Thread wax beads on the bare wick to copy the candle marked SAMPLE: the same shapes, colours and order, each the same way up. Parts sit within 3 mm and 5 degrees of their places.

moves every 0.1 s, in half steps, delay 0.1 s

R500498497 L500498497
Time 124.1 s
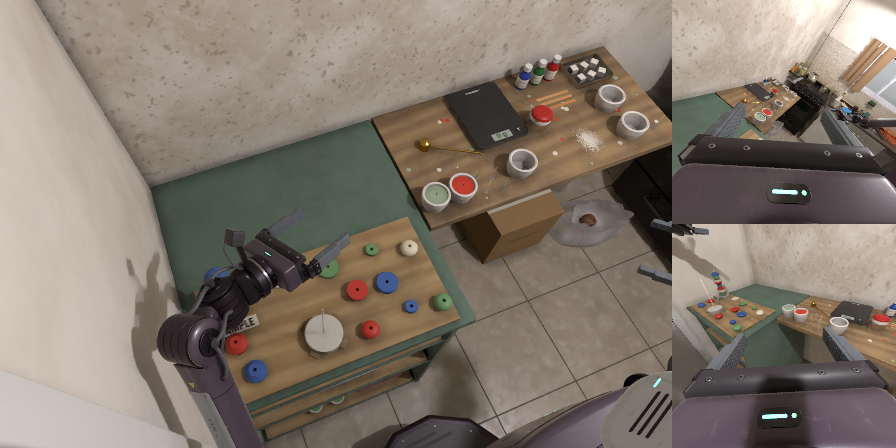C563 R664739361414521547548497588110e706667271 L495694349571513570568460438110e471729247

R500492497 L500492497
R500478497e501482501 L498480496e499480501
R500464497e500466503 L498464496e500464500
R500454497e500458503 L498454496e499456501
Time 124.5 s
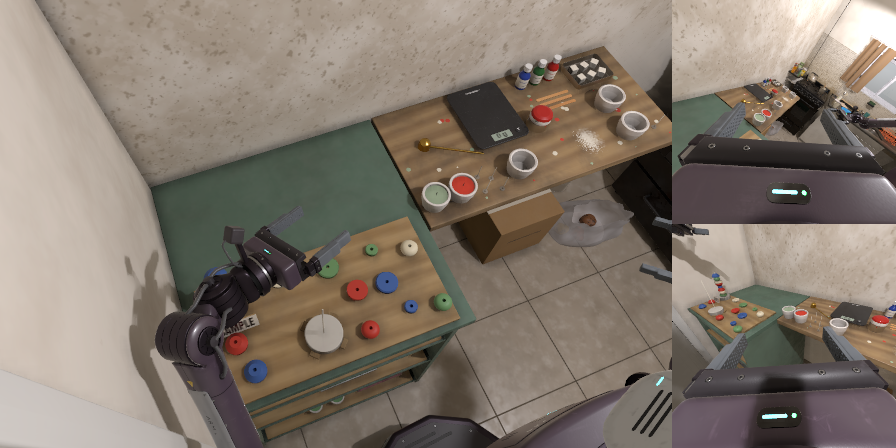C563 R664735361414521547548498588110e706663270 L495689350571513570568460438110e470724247

R500456497e500460500 L500456497e500458503
R499464499e502464504 L500466497e503462500
R499480499e502478507 L500482497e503478497
hold
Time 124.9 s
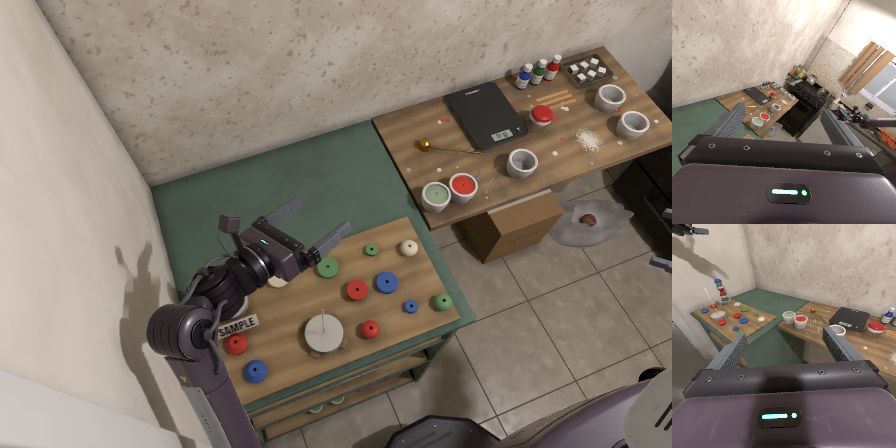C563 R664728361414522547548497588110e706656271 L495682349570513570568460439110e471717247

hold
hold
hold
hold
B498495500
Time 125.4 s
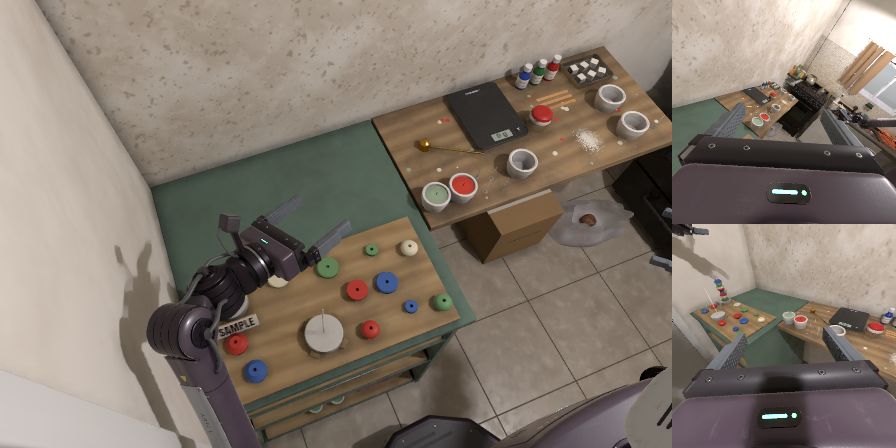C563 R664728361414522547548498588110e706656271 L495682349570513570568460439110e471717247

B493484500
B487471500
B482460500
B480453500
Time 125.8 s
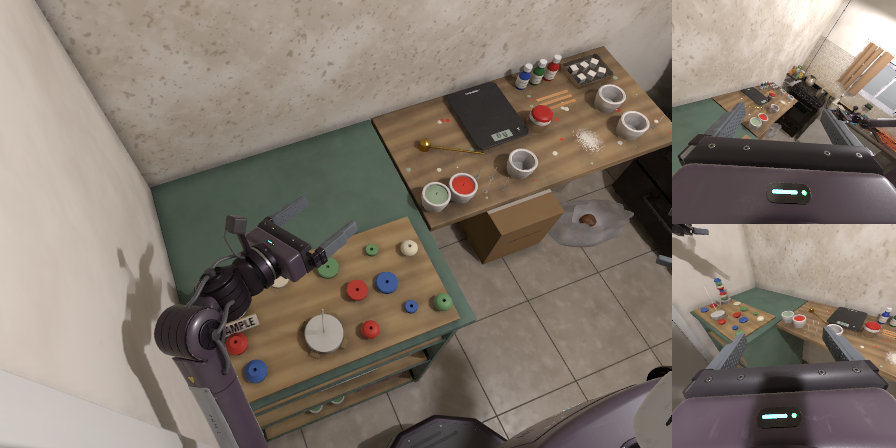C563 R671727361415522547548497588110e718656271 L503683349571513570568460439110e483717247

R510502498 B479451499
B480455499
B483462500
B488473501
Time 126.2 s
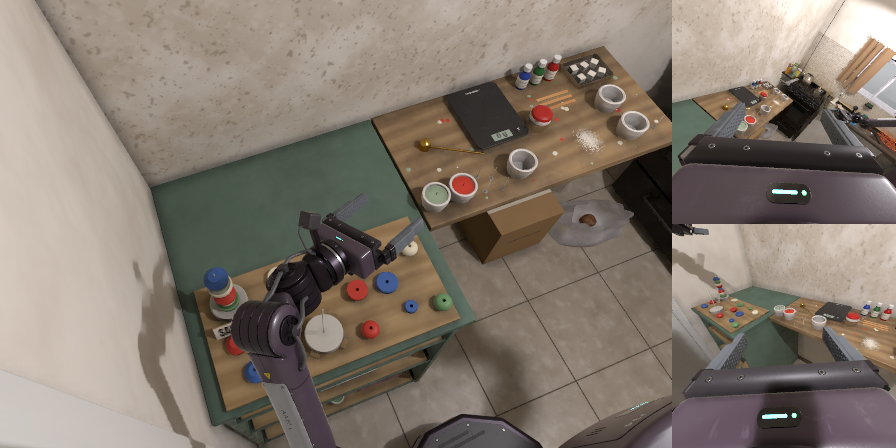C563 R697728361414521547548498588110e740656271 L529682350571513569568461438110e504717248

B494486500
hold
hold
hold
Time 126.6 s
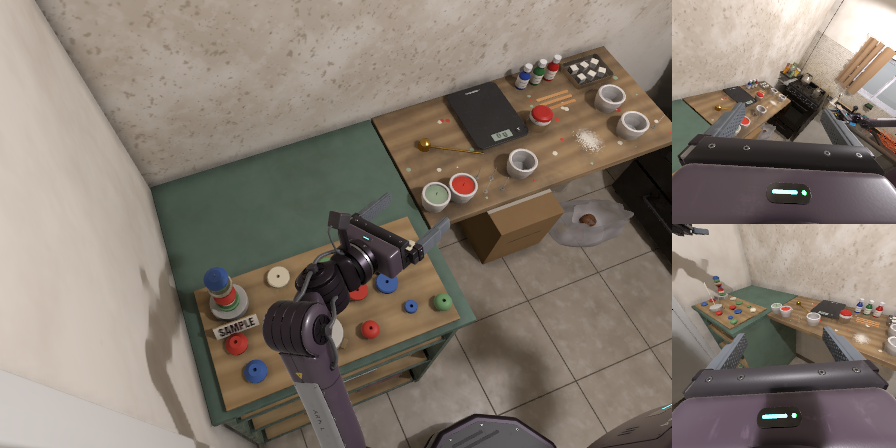C563 R701727361415522547548497588110e743655271 L533682350571513570568460439110e508717248

hold
hold
hold
hold
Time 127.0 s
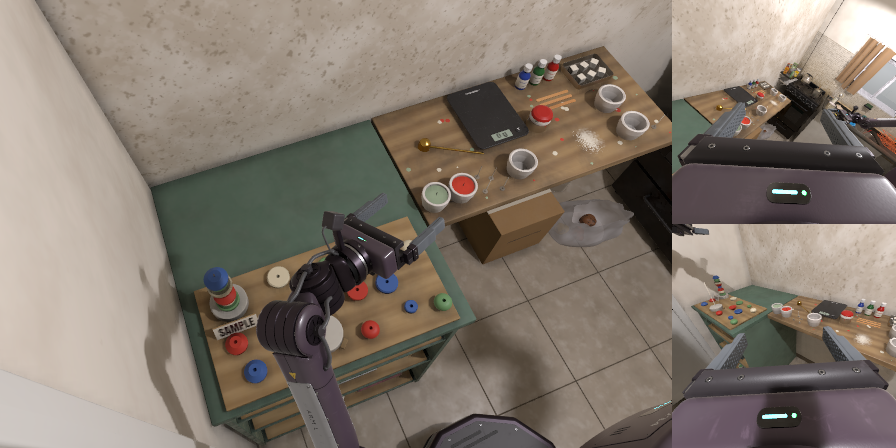C563 R702728361414521547548498588110e743656271 L533682350571513570568460438110e508717248

hold
hold
L497502497
L496510499500496503500e495498485
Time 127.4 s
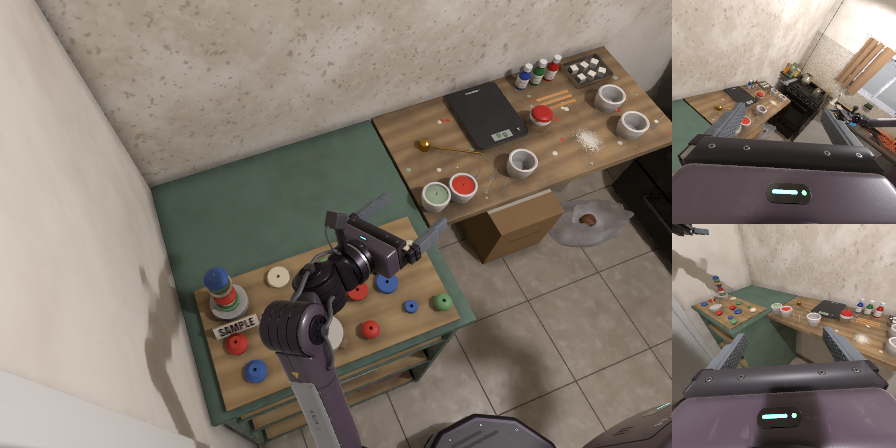C563 R701728361415522547548497588110e744656271 L533682351571513570568460438110e508717248

L492524503499490507500e490496467
L482548508498482511500e488498448
L474568511497476516500e494506444
L468580514495472517500
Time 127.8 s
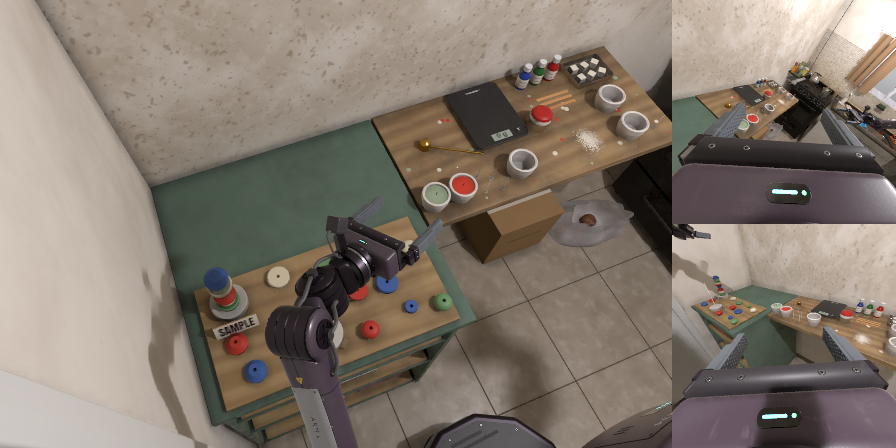C563 R702728361414521547548498588110e744656271 L530690352562519576576464446110e506717238

L465586517494468519500
L467592519492468517500
L465592517491468516500
L464594516491468516500
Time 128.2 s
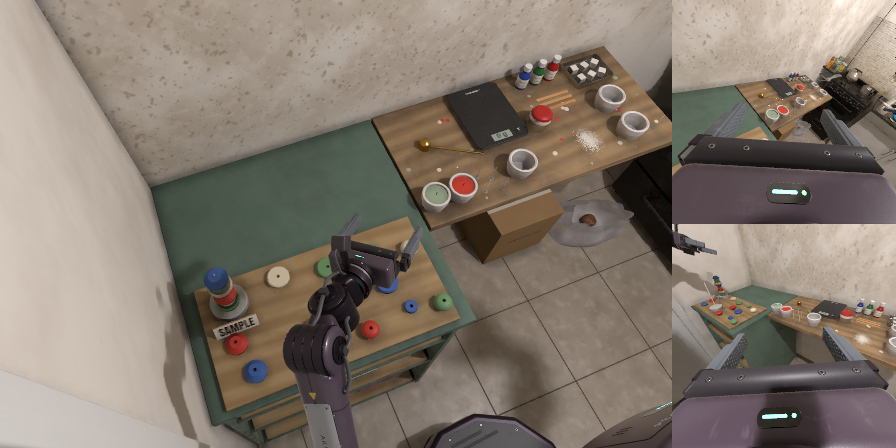C563 R702728361415522547548498588110e744656271 L522712357537531587592474470110e509722230

L464596516489468515500e521528486
L464596516487468515500e524528495
L464596516487468515470
L464594516486466512500
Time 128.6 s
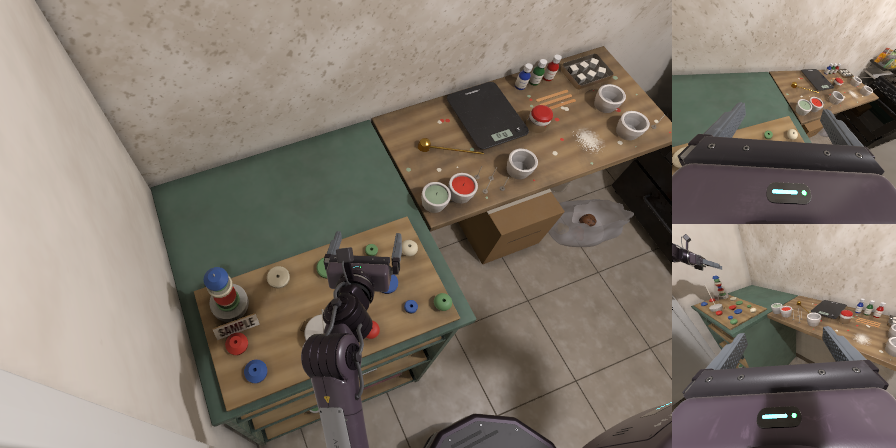C563 R702728361415522547548498588110e744656271 L515731361515541590598482492110e514727228

L464594513486466509500
L464592510485468511500
L462588509483468509500
L462586509483466506500e525524526
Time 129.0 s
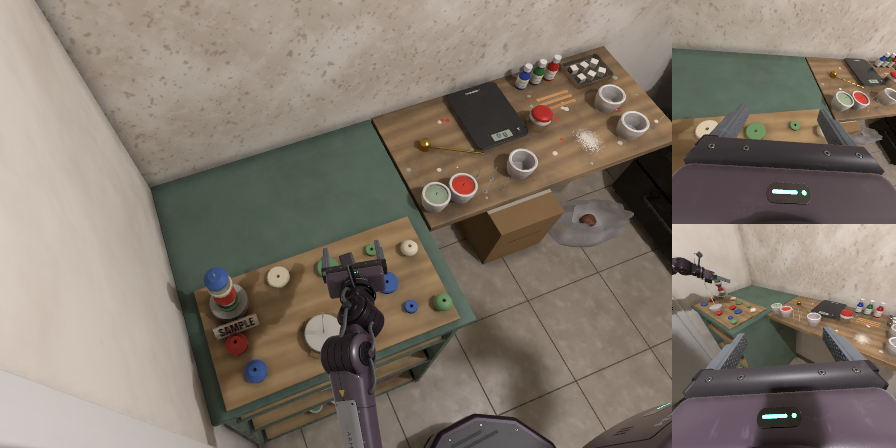C563 R702728361415522547548498588110e744656271 L506754364486553584597492521080e518732230

L462586509485468505500e526524531
L465586509485470505500
L466582507486472504500
L475562507490480502500
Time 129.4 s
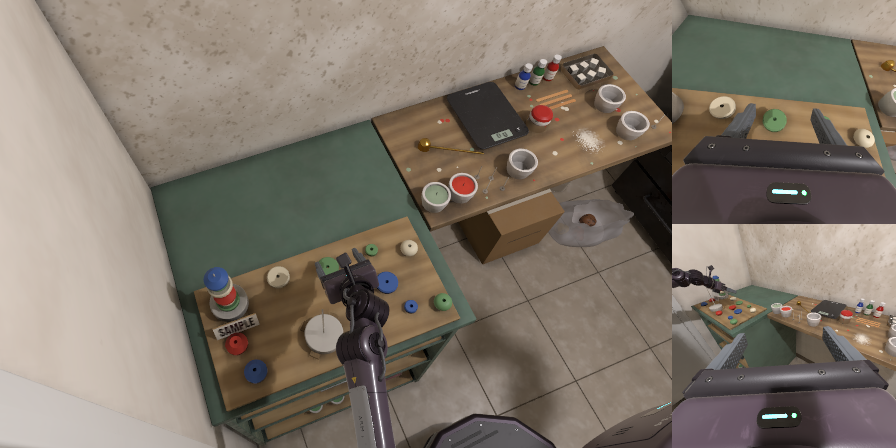C563 R702728361415522547548498588110e744656271 L499771366469561573591498541080e523736237

L486540506494490500500
L493518502
L499504499
hold
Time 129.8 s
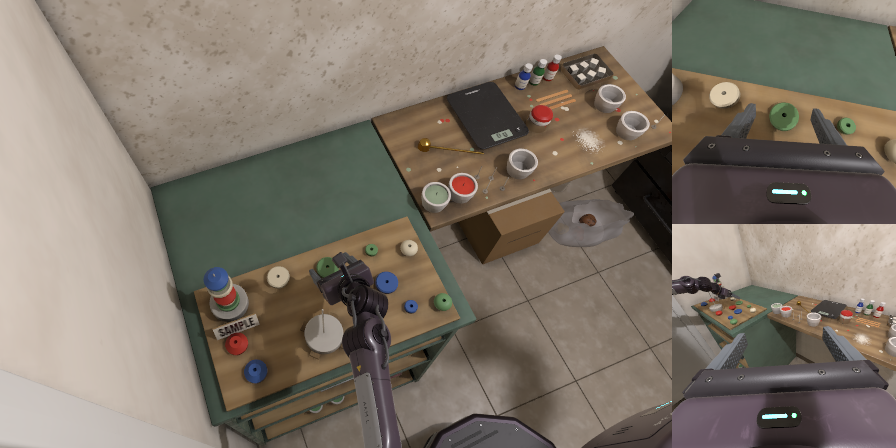C563 R702728361415522547548498588110e744656271 L496779367463563568588500547080e524736240

hold
hold
hold
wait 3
Le493494502
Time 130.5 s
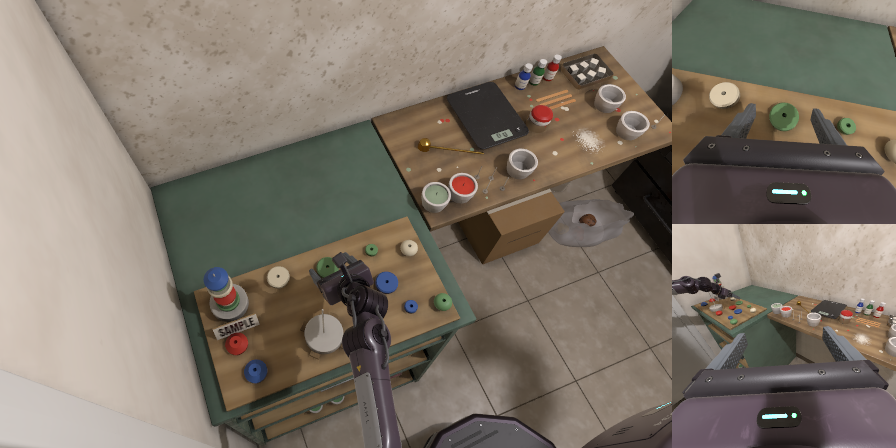C563 R702728361415521547548498588110e744656271 L497779368463563568588500547080e524736240

L500498497e475478504
Le461464505
Le458458508
Le461458510
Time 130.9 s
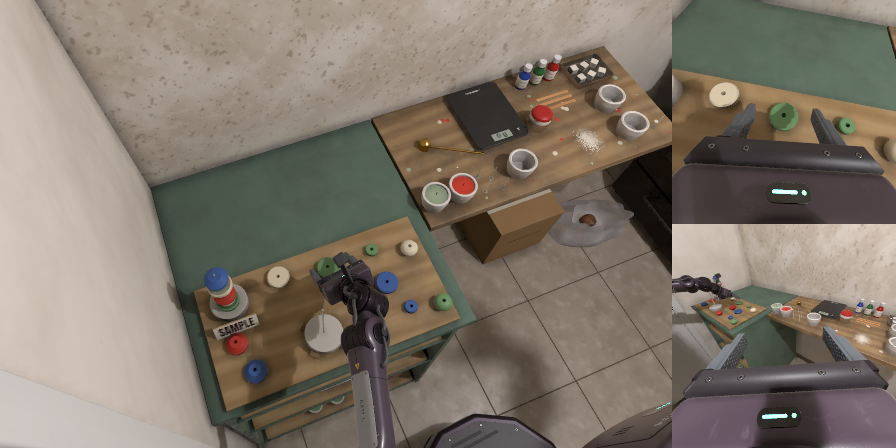C563 R702728361415521547548498588110e744656271 L497779368463563568588500547080e516729241

Le465458512
Le468458514
Le471458514
Le474460517
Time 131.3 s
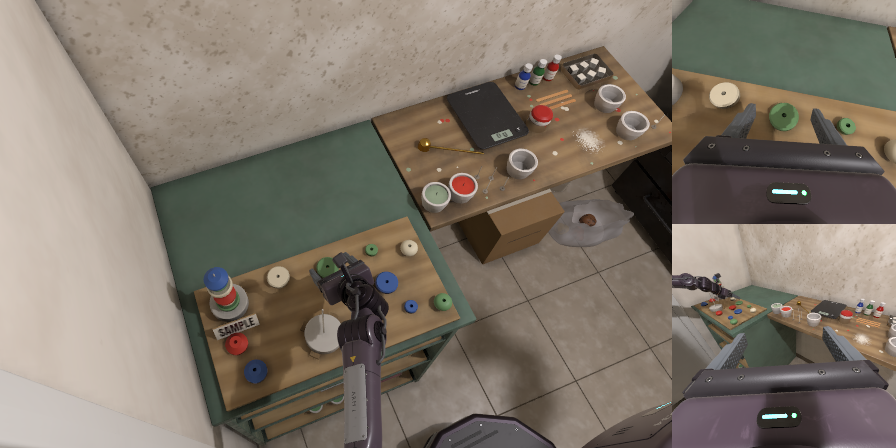C563 R702728361415521547548498588110e744656271 L497779368463563568588500547080e509720243

Le477458520
Le480458519
hold
hold
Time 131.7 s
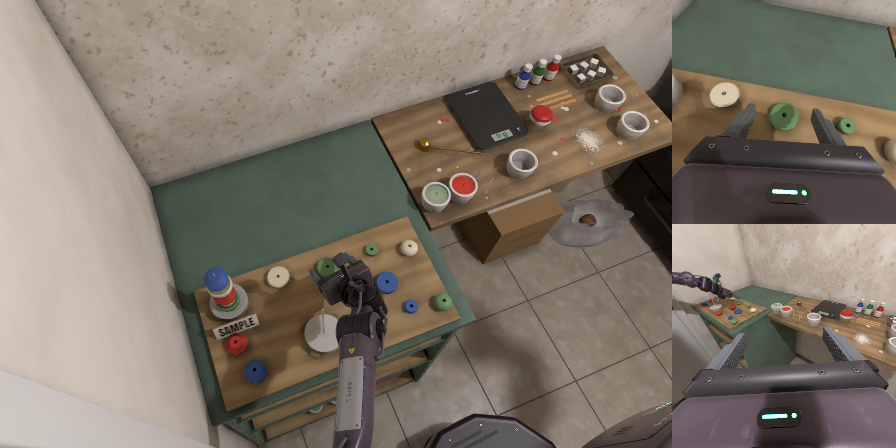C563 R702728361415522547548498588110e744656271 L497779368463563568588500547080e505712246

Le499494504
hold
hold
L497508503
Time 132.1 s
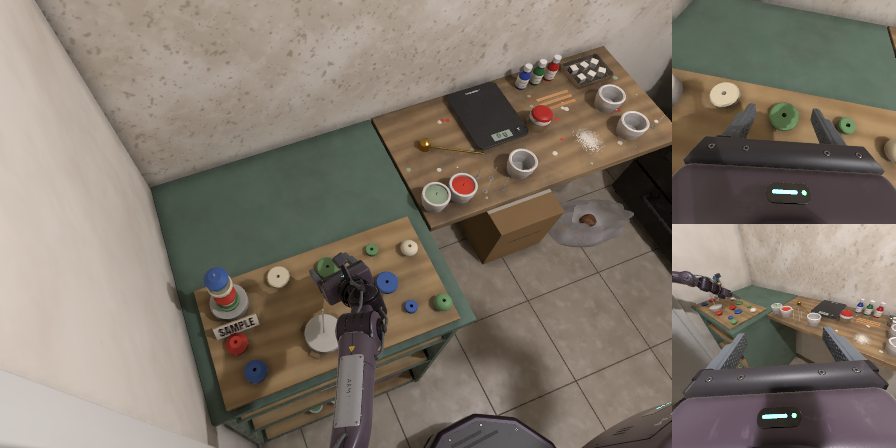C563 R702728361415521547548498588110e744656271 L497779367463563568588500547080e505711246

L495520512
L492534517
L491542519
L494540513
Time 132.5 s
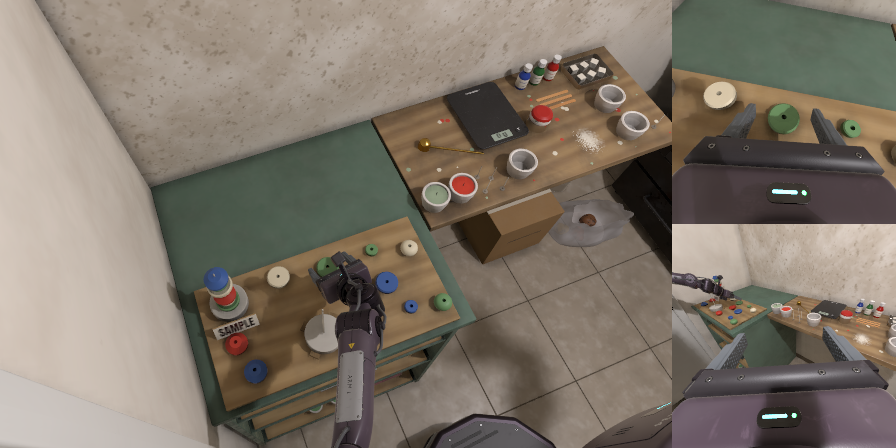C563 R702728361415522547548498588110e744656271 L495784371464563568588500547080e508714251

L497528506500500500460
L497514500500500500460
L499506499500500500460
L500502497
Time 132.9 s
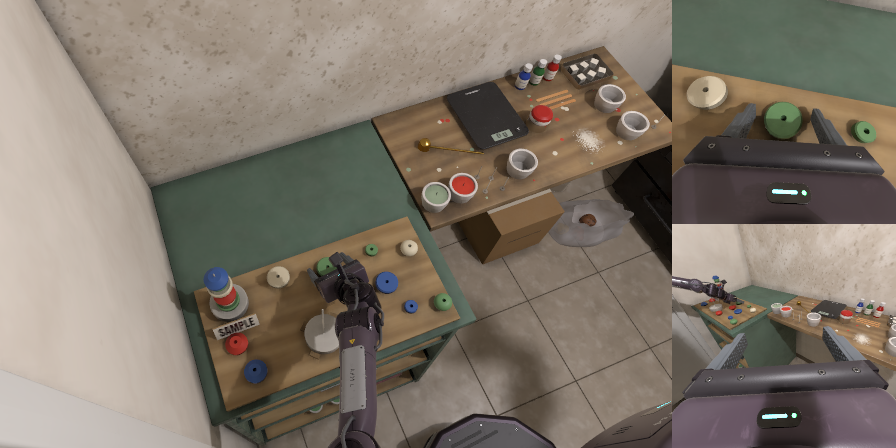C563 R702728361415522547548498588110e744656271 L495790373463563568588500547077e509716253

L500500497500500500460
L500500497500500500460
L500500497500500500490
L500500497500500500490
L500500497500500500490
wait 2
L498484496
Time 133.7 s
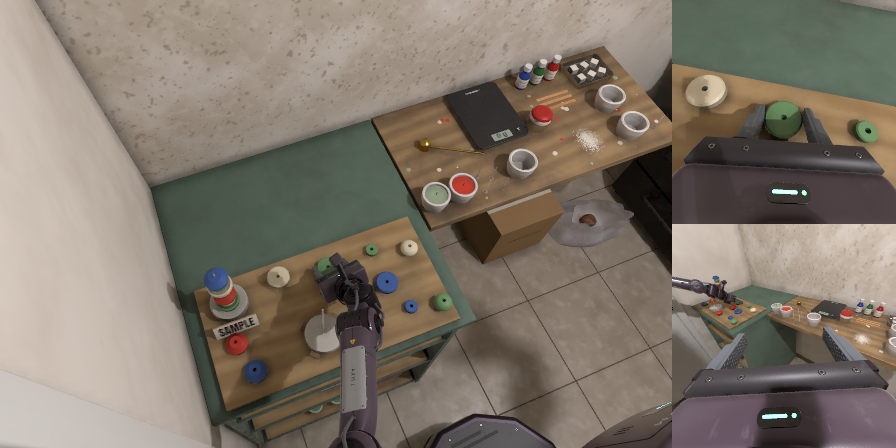C563 R702728361415521547548498588110e744656271 L495790373463563568588500547054e510716254

L501464490
L506440478
L515424462
L521418444500502500500
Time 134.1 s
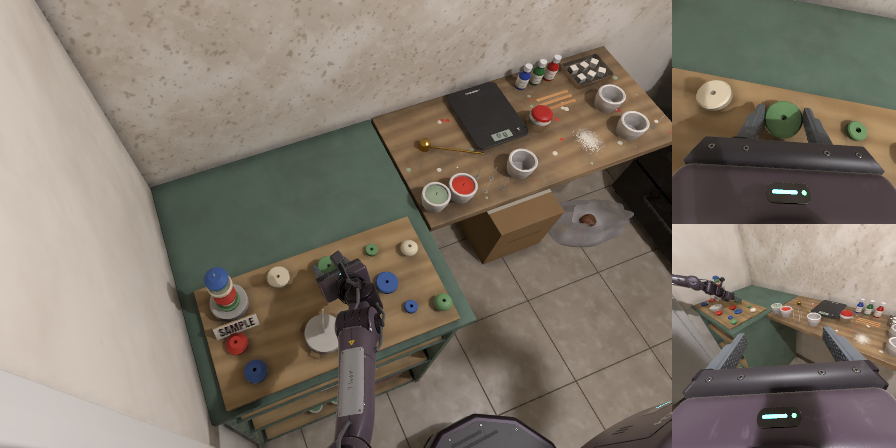C563 R702728361414522547548498588110e744656271 L496781369463563568588500547054e505712247

L525420434
L526420432501502499500
L525416436
L522414439500502500500
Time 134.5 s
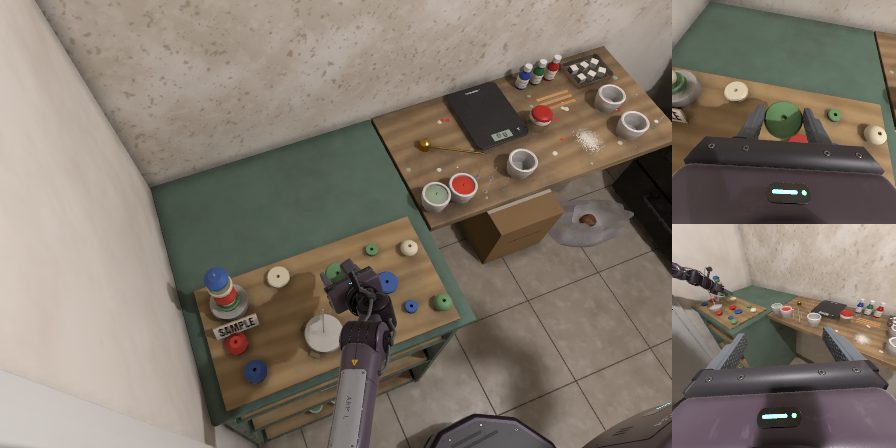C563 R702728361414521547548497588110e744656271 L502763356465563569589500546054e499703233

L521414438
L520418440500502500500
L516426444
L512444457
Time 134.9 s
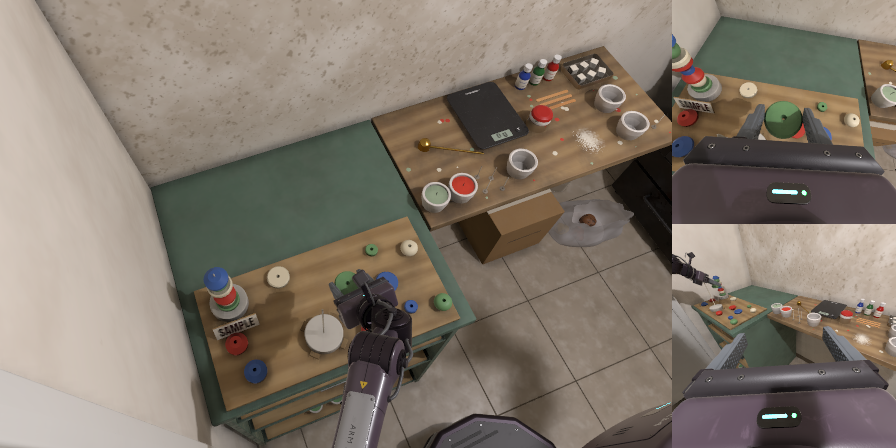C563 R702728361414521547548498588110e744656271 L507744342465563570590500544054e497694222

L507464471
L502482486
hold
hold
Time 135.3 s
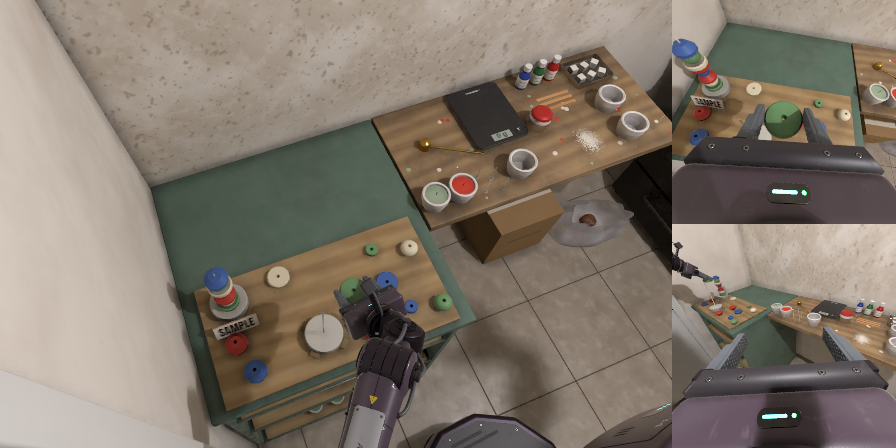C563 R702728361415521547548498588110e744656271 L508739338465563569590500545054e497691220

L500498497500502500500
hold
hold
L488500492
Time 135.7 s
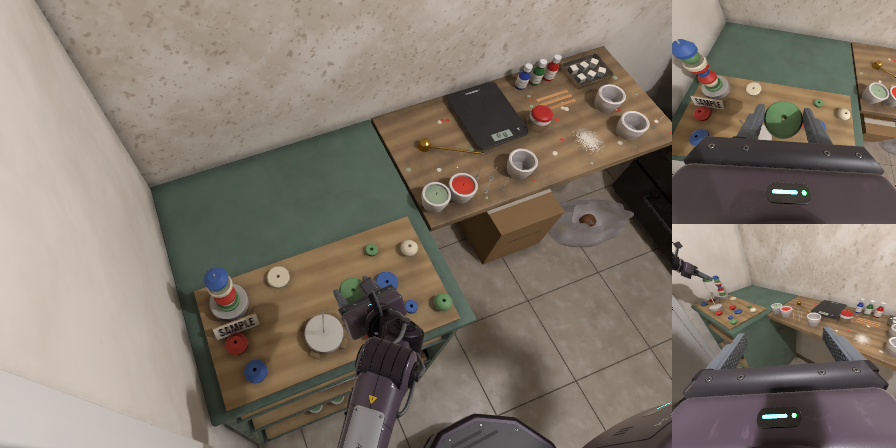C563 R702728361415522547548498588110e744656271 L508739338466563570590500544054e497691220

L475500486
L459500477
L448498471
L448500471
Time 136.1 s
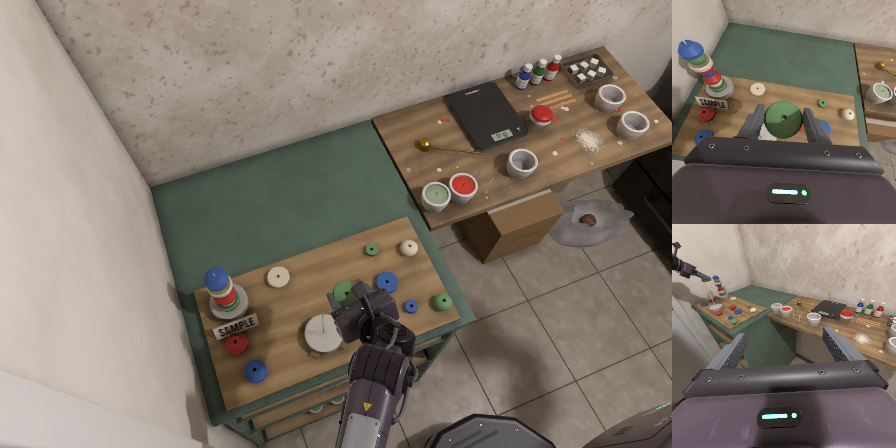C563 R702728361415522547548498588110e744656271 L502739335466563570590500544054e497686213

L455504475
L469506483
L482508490
L491510495
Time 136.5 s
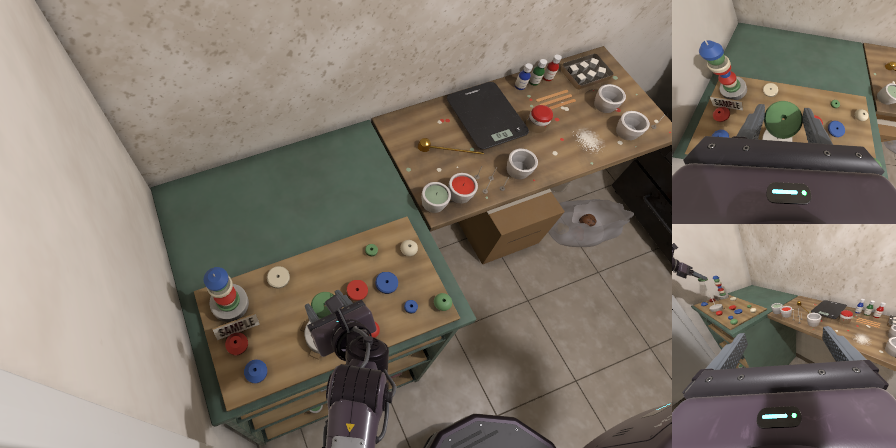C563 R702728361415522547548497588110e744656271 L493740330466563570590500544054e498682208

L497510497
L500512497
L500516497
L500526497
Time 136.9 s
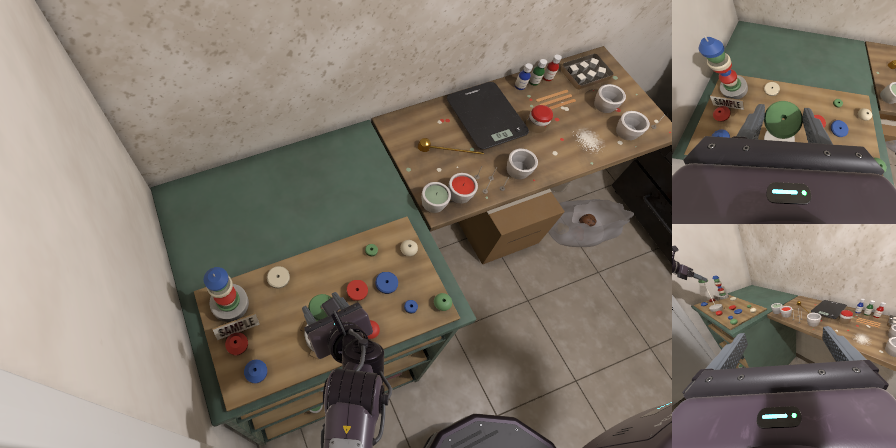C563 R702728361415522547548497588110e744656271 L493744330466563570590500544054e498683208

L500538497
L501558499
L501572499
L500582497
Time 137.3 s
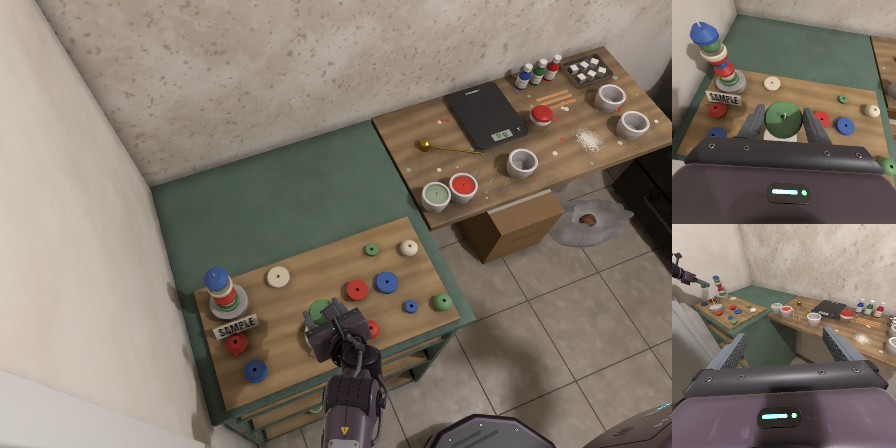C563 R702728361415522547548497588110e744656271 L493756330466563570590500544054e498687210

L500584497
L501584496
L501582496
L500570497
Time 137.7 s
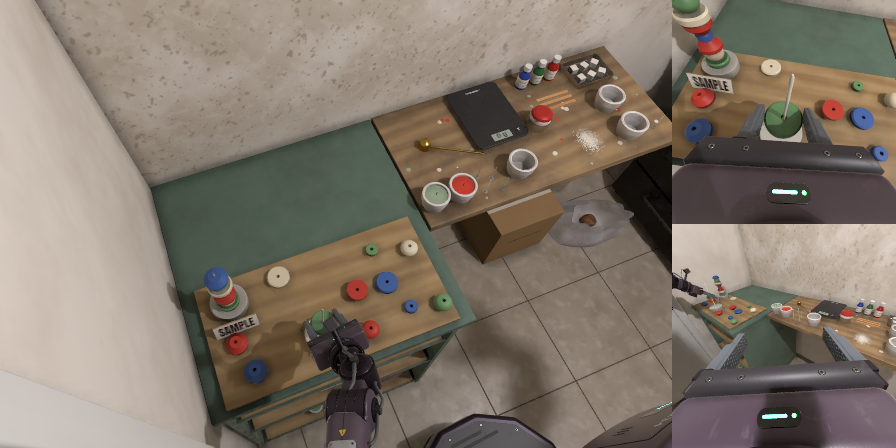C563 R702728361415522547548497588110e744656271 L493772330466563569590500544054e499695214

L500554497e504528520
L500536497e502518515
L501520499500500500523e501510511
L501510499
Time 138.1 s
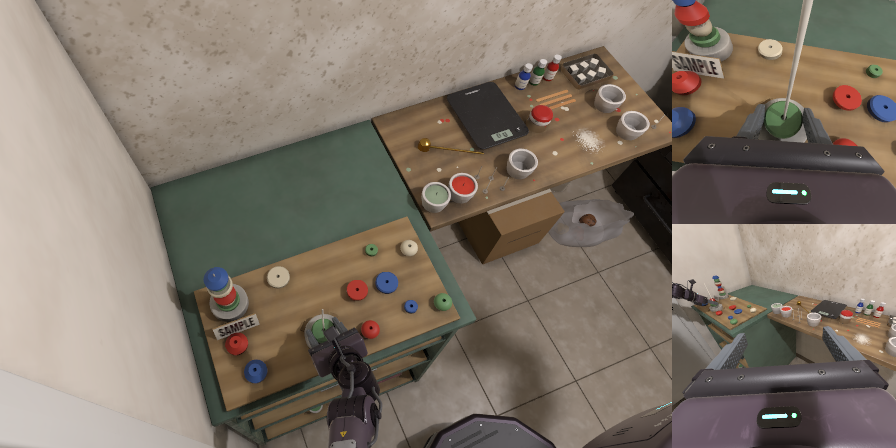C563 R702728361415522547548497588110e744656271 L493783330466563570590500544054e499700217

hold
hold
hold
hold
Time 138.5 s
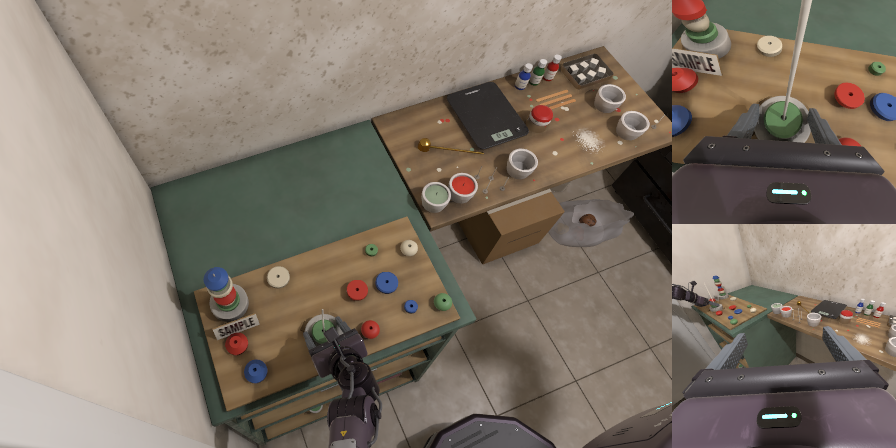C563 R702728361415522547548497588110e744656271 L493784330466563570590500544077e499700217

hold
hold
L506492487
L519484476
L541476475501504501500
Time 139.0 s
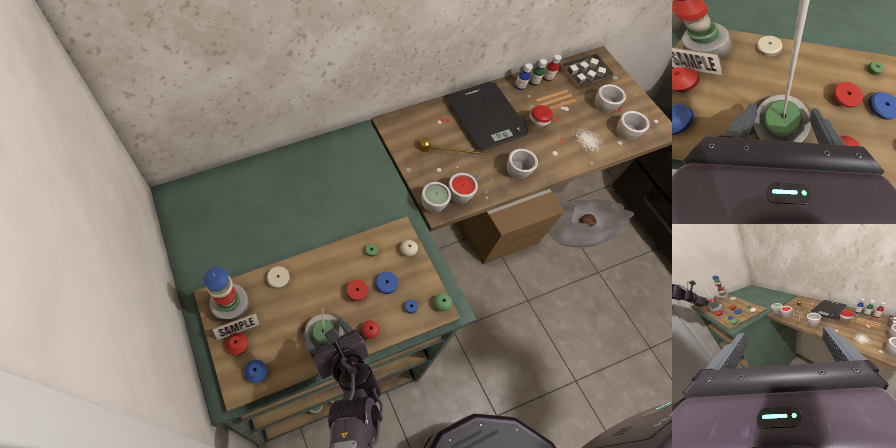C563 R702728361415522547548498588110e744656271 L495783328466563569590500544077e499698215

L563472484503508500500
L581474509503512500500
L588480537503514503490
L584488562504518501500
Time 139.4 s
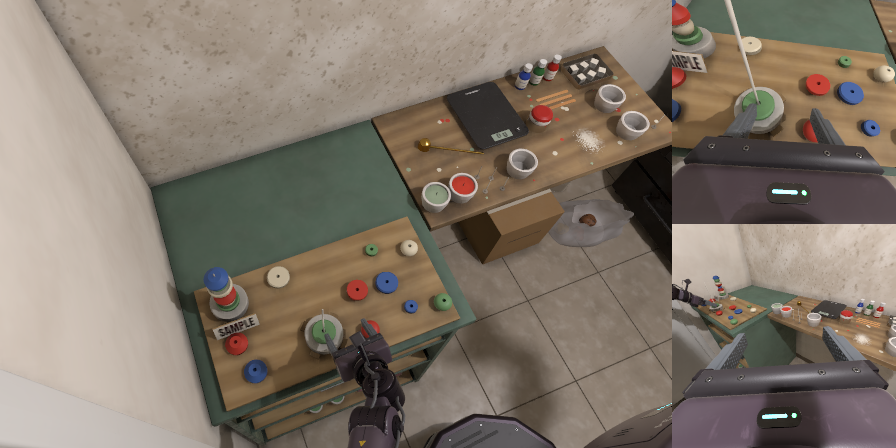C563 R702728361415521547548497588110e744656271 L514777332473561574594500534077e499699216

L575496576503520500500
L566500582503520500500
L559500586504520501500
L557498586504520501500
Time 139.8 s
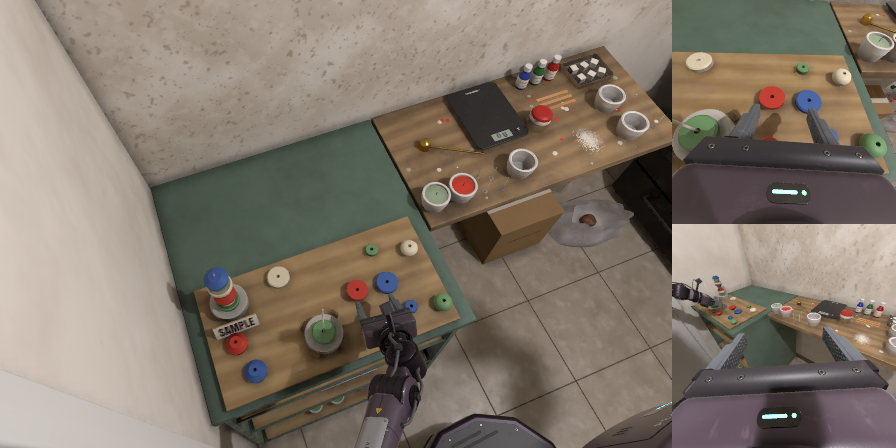C563 R702728361415522547548498588110e744656271 L526777349482560578598500522067e502710229

L555496588503522500500
L558492588503522500500
L561490585503522500500
L559494578503520500500
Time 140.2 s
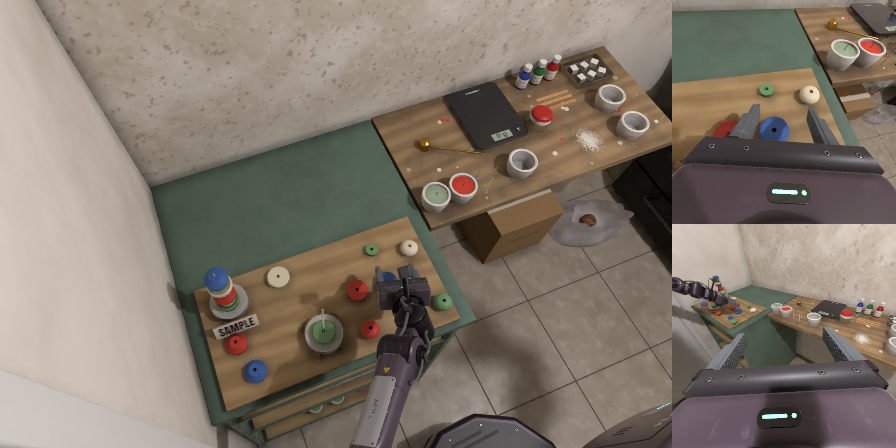C563 R702728361415522547548498588110e744656271 L539776369495558581600500505067e507717245

L552500568503516500500
L536510546503512500500
L517514526
L503510508
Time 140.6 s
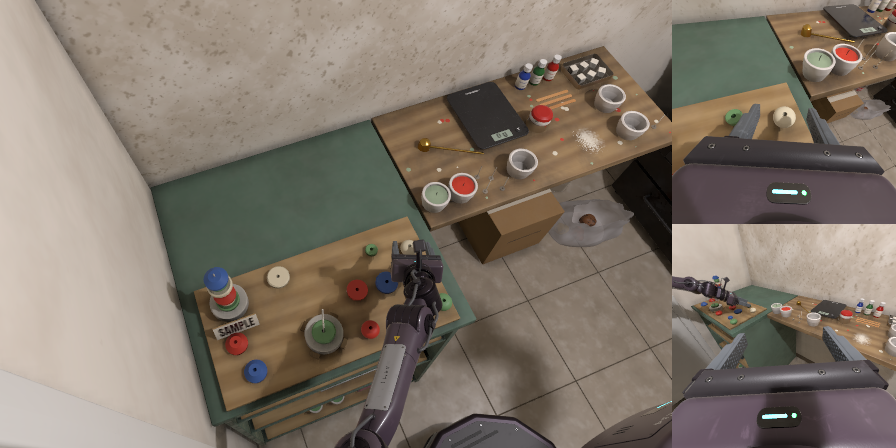C563 R702728361415522547548498588110e743656271 L547778381503557582600500497067e513720255

L500502500
hold
hold
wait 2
L500508503
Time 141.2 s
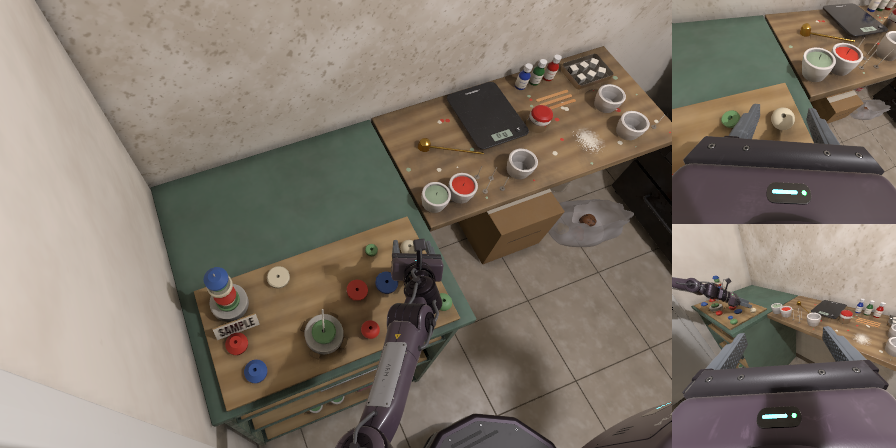C563 R702728361415522547548498588110e744656271 L547779381503557582600500497067e513720256

L500520508
L502534513
L502542515
L501538511
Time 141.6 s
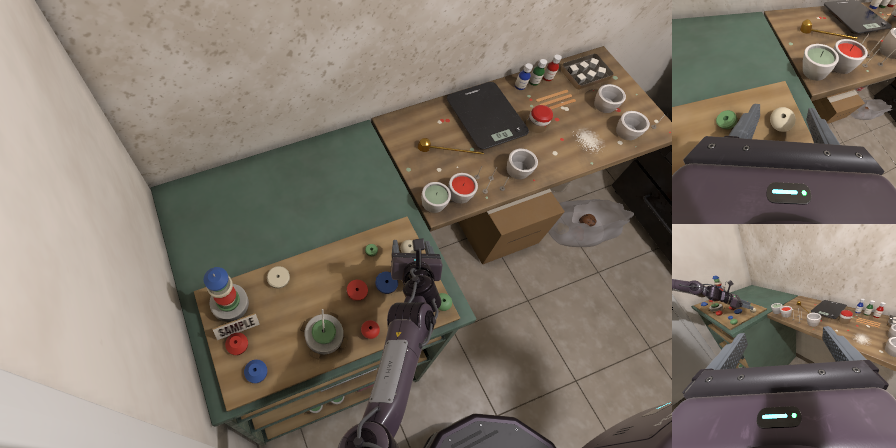C563 R702728361415522547548498588110e744656271 L548784384503557582600500497067e517723259

L499528504500500500460
L499516501500502500460
L499506499500500500460
hold
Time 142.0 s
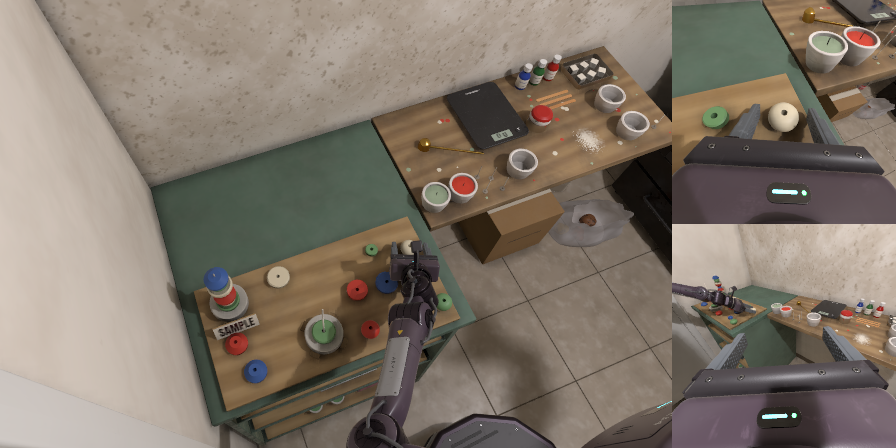C563 R702728361415522547548498588110e743656271 L548790385503557582600500496062e519724261

L500498497501500499460
L500498497501500499460
L499498499500500500490
L499498499500500500490
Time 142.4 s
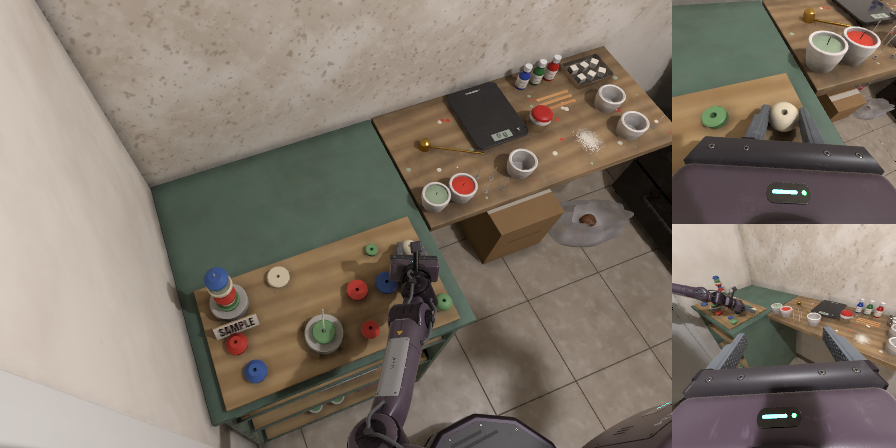C563 R702728361415521547548498588110e743656271 L548790385503557582600500496041e519724261

L499498499500500500490
L500498497
hold
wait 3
L497484494
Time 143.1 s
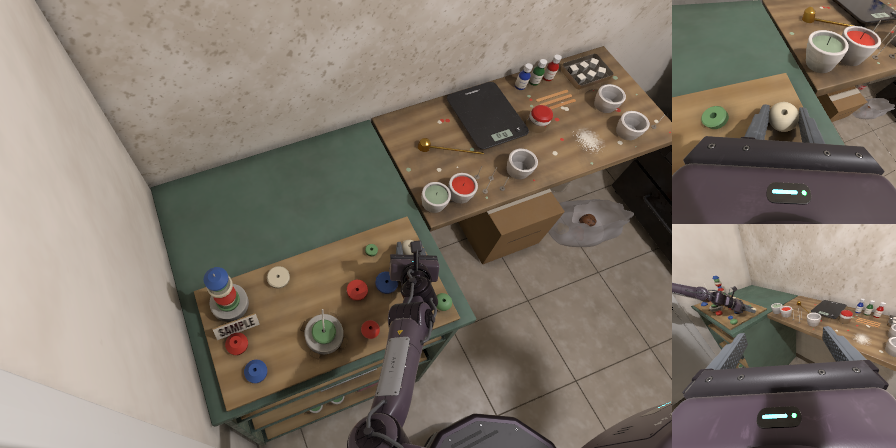C563 R702728361415521547548498588110e743656271 L548790385503557582600500496041e519724261

L494468492
L482452478500496500500
L468442463500494500500
L456440447500492500500
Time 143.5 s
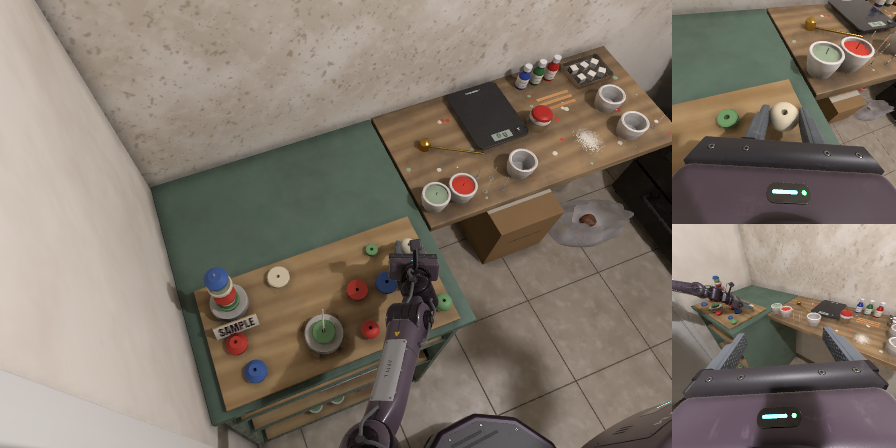C563 R702728361414521547548498588110e743656271 L543779380500557582600500500041e513721255

L446440438500490500500
L444446433500488500500
L443446435500488500500
L443444435500488500500
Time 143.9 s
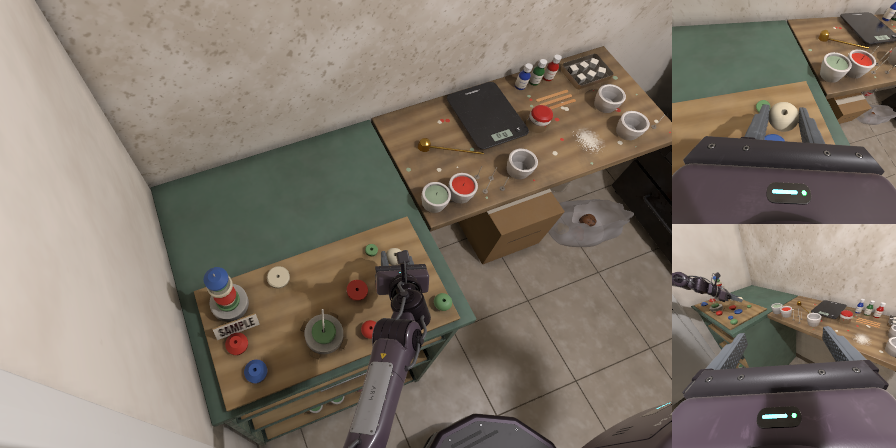C563 R702728361414521547548497588110e744656271 L532769367494557582600500507041e504713241

L444440436500490500500
L447438436500490500500
L447436439501490499500
L449434440501490499500
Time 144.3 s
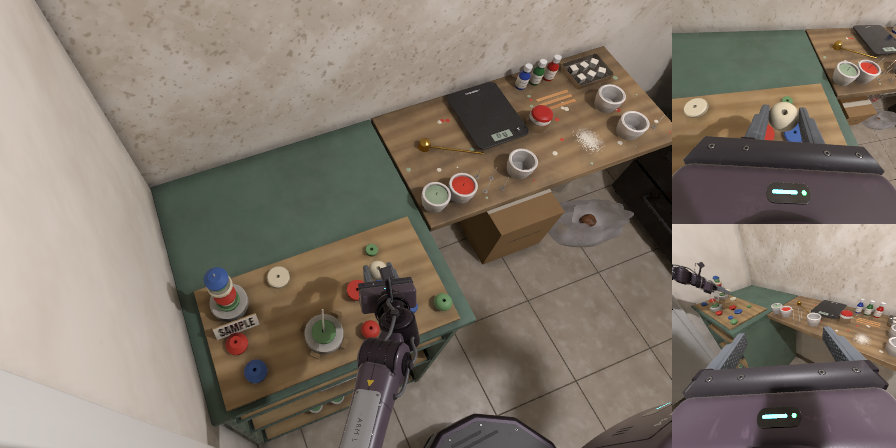C563 R702728361414521547548498588110e744656271 L521755354488557582599500515041e499702226

L449434440500490500500
L452440443500490500500
L455448448500490500500
L465460461500492500500
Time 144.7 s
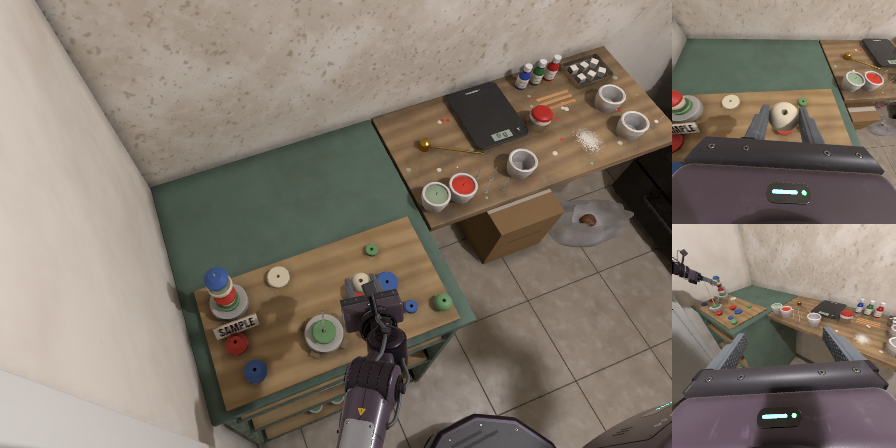C563 R702728361415521547548497588110e744656271 L510741340481556580597500523041e497689214

L477476474
L489488488500498500500
L496496496
hold
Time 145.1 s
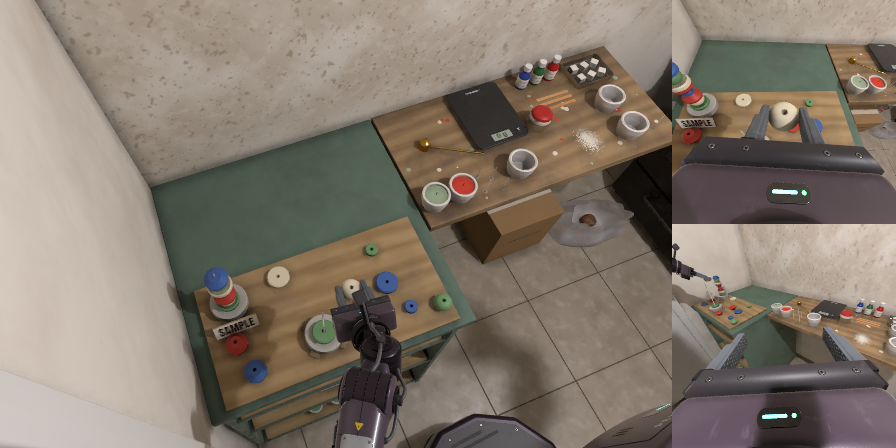C563 R702728361415522547548498588110e744656271 L508739338480557580597500525041e498685210

hold
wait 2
L501498496
hold
hold
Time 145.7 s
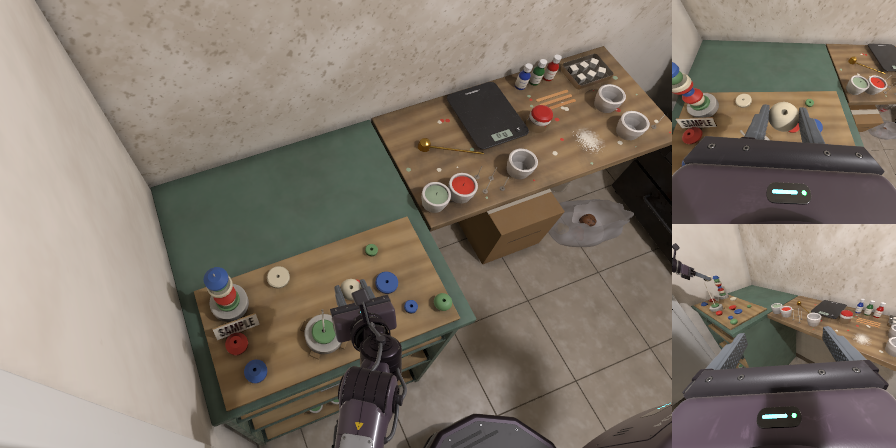C563 R702728361415522547548498588110e744656271 L508739338480557580597500525041e498685210

L500500497
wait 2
L490498491
L477498484
L462498476
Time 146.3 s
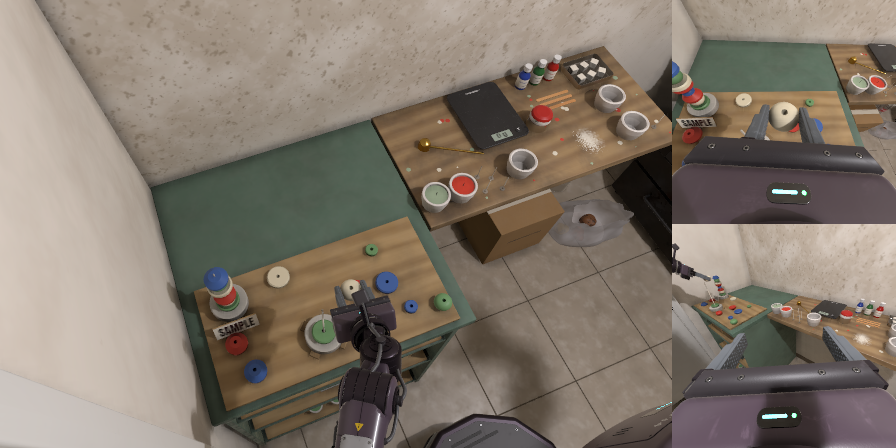C563 R702728361415522547548498588110e744656271 L506739337480557580597500525041e498683208

L453500471
L452502470
L458504475
L472506483
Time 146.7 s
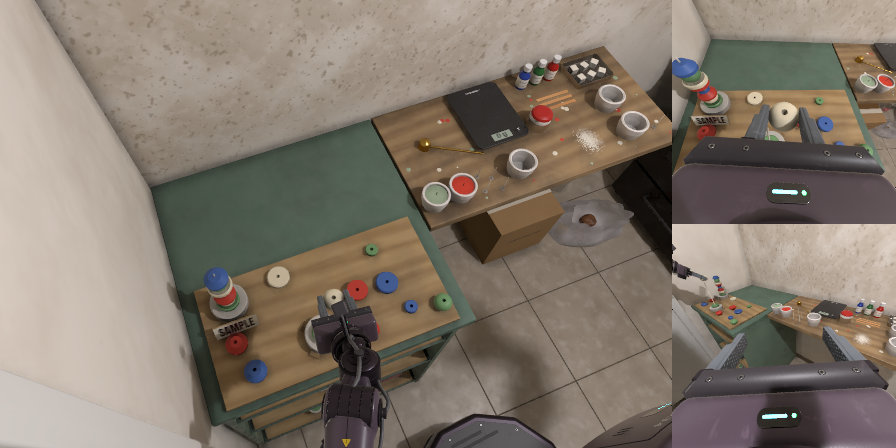C563 R702728361415521547548497588110e744656271 L497739331480557580597500525041e500678203

L482508490
L493510493
L498510496
L500514497
